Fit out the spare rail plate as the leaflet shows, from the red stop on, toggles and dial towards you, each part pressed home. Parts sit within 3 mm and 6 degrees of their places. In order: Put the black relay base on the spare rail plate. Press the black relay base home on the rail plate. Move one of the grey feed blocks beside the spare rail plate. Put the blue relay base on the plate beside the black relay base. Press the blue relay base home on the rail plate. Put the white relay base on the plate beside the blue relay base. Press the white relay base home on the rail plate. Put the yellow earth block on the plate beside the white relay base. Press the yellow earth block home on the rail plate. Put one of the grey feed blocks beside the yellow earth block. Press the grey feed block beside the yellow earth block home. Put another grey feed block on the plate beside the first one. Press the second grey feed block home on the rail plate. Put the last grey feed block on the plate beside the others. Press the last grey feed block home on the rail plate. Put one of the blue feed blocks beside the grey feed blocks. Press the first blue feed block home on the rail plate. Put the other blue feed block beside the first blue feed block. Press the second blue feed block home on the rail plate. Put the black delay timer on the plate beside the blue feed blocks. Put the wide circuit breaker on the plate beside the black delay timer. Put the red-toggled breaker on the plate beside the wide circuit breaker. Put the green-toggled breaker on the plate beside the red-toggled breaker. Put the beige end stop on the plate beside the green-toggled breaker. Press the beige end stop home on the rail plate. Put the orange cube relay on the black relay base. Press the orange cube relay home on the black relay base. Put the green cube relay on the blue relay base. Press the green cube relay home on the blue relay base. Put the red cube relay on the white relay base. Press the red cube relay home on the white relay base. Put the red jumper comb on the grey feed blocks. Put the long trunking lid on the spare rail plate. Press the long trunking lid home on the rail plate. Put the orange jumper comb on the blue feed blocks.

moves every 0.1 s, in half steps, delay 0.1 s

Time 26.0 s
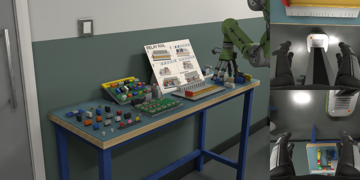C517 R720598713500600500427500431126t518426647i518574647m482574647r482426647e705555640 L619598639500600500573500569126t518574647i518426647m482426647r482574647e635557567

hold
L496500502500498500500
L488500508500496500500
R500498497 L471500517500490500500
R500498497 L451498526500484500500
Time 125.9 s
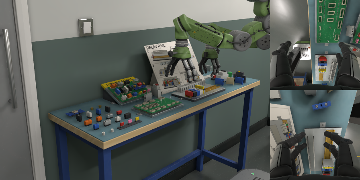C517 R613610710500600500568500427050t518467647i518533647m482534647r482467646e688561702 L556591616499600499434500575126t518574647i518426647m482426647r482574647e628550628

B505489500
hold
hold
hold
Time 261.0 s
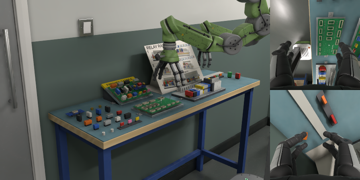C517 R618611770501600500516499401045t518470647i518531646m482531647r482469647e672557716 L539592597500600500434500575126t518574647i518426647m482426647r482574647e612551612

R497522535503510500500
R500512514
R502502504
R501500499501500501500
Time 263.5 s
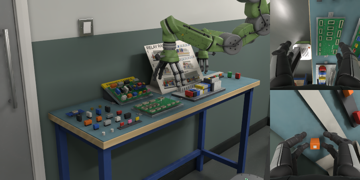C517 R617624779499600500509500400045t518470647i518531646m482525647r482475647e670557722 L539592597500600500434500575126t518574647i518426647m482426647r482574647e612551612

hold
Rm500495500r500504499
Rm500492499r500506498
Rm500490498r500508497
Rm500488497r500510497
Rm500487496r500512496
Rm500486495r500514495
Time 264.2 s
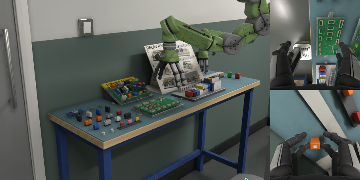C517 R617624779499600500509500400045t518470647i518531646m482519647r482480647e670557722 L539592597500600500434500575126t518574647i518426647m482426647r482574647e612551612

hold
R504498496
R509488484500498500500
R515474470500496500500
R520450441500492500500
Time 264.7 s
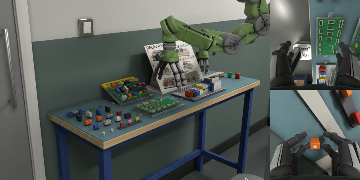C517 R617623778499600500510500400045t518470647i518531646m482519647r482480647e670557721 L539592597500600500434500575126t518574647i518426647m482426647r482574647e612551612

R520428417500490500500
R511416395500486500500
R497416387499484499500
R480432385499482499500
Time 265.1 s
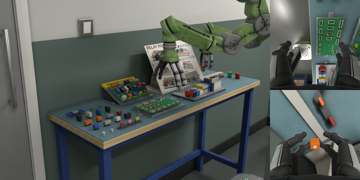C517 R621610763499600501517501401045t518470647i518531646m482519647r482480647e677561710 L539592597500600500434500575126t518574647i518426647m482426647r482574647e612551612

R469454388497482500500
R460478391496484499500
R456494392497484497500
R455500391499482499500
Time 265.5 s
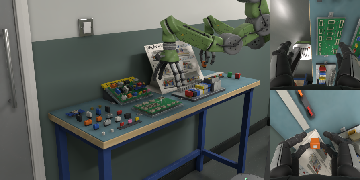C517 R615600740499600501528501404045t518470647i518531646m482519647r482480647e678560700 L539592597500600500434500575126t518574647i518426647m482426647r482574647e612551612

R455500391499482501500
R455498391499482501500
R456498392497484500500
R456500392497484500500
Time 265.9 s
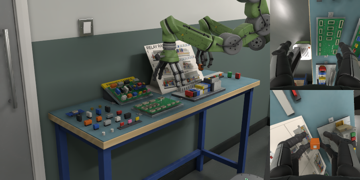C517 R605600717499600501540501408045t518470647i518531646m482519647r482480647e676560694 L539592597500600500434500575126t518574647i518426647m482426647r482574647e612551612

R456500392499484501500
R456498392499482501500
R458498394499482501500
R460498394499484501500
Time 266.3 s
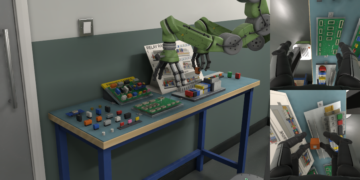C517 R595600695500600501551501414045t518470647i518531646m482519647r482480647e669560688 L539592597500600500434500575126t518574647i518426647m482426647r482574647e612551612

R460500394499484501500
R460512394499484501500
R460526394497482503500
R466540405497484503500
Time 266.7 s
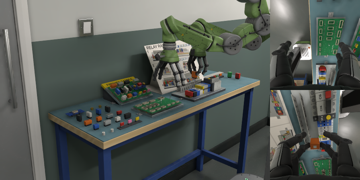C517 R587601673500600501560501420045t518470647i518531646m482519647r482480647e661558681 L539592597500600500434500575126t518574647i518426647m482426647r482574647e612551613

R472546419499488501500
R483538442499492501500
R489524465497494503500
R497512486
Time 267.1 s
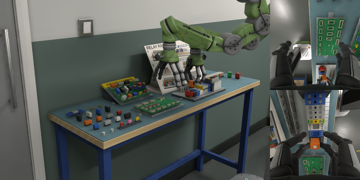C517 R580610656500600500567500426045t518470647i518531646m482519647r482480647e655556674 L539592597500600500434500575126t518574647i518426647m482426647r482574647e612551613

hold
hold
hold
hold
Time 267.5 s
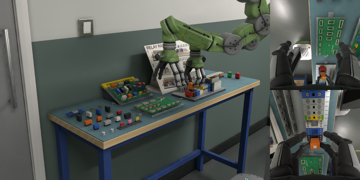C517 R580611654499600499569500427045t518470647i518531646m482519647r482480647e655556673 L539592597500600500434500575126t518574647i518426647m482426647r482574647e612551613

hold
R503502500501500499500
R504506501501500496500
R504506501
R501506501
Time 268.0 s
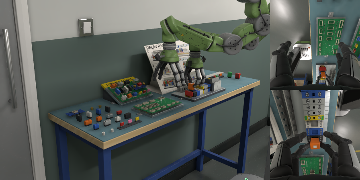C517 R580612654500600500568500427045t518470647i518531646m482519647r482480647e654556673 L539592597500600500434500575126t518574647i518426647m482426647r482574647e612551613

R501504501
R503506500
R503506500
R503504500
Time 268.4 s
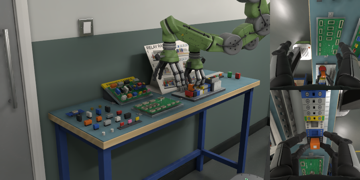C517 R580614654501600500568499427045t518470647i518531646m482519647r482480647e654556673 L539592597500600500434500575126t518574647i518426647m482426647r482574647e612551613

hold
hold
Rm500509500r500491500
Rm500508499
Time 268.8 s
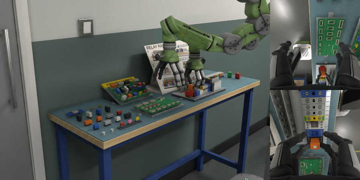C517 R580614654501600500568499427045t518470647i518531646m482519647r482480647e654556673 L539592597500600500434500575126t518574647i518426647m482426647r482574647e612551613

Rm500508499
Rm500509500r500493500
Rm500504500r500497500
Rr500499500
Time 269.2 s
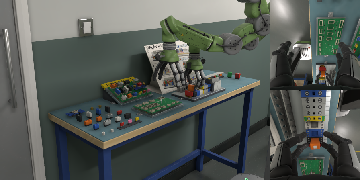C517 R580614654501600500568499427045t518470647i518531646m482528646r482471647e654556673 L539592597500600500434500575126t518574647i518426647m482426647r482574647e612551613

hold
Rr500501500
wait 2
R503472500t500505500i500495500m500495500r500506500
R503448500
R503454500t500505500m500495500r500506500
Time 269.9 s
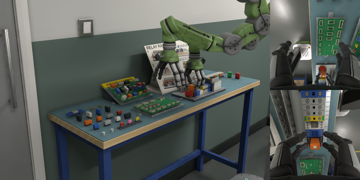C517 R580613654501600500568499427043t518471647i518530646m482529647r482472647e654556673 L539592597500600500434500575126t518574647i518426647m482426647r482574647e612551613

Rt500505500i500496500m500495500r500506500
Rt500505500i500496500m500495500r500506500
Rt500505500i500496500m500495500r500506500
Rt500505500i500496500m500495500r500506500
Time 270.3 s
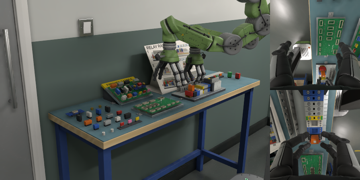C517 R580607654501600500568499427030t518478647i518524646m482523646r482479647e654555673 L539592597500600500434500575126t518574647i518426647m482426647r482574647e612551613

R503500500501500501500t500505500i500496500m500495500r500506500
Rt500505500i500496500m500495500r500506500
R504500501t500505500i500496500m500495500r500506499
Rt500505500i500496500m500495500
